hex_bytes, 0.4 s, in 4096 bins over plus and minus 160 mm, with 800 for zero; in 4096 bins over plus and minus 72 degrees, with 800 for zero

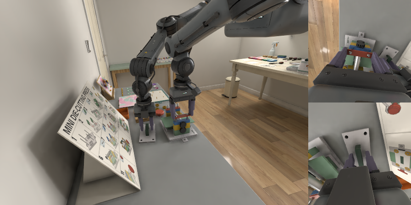R -63 402 581, 0 100 0, -100 0 -2, 36. L 100 322 550, 1 100 0, -97 1 -22, 73. Base. Camera 439, -3 42 90, 100 7 0

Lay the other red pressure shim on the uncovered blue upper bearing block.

8008008008008008009D28007FF87580080080056A800800800
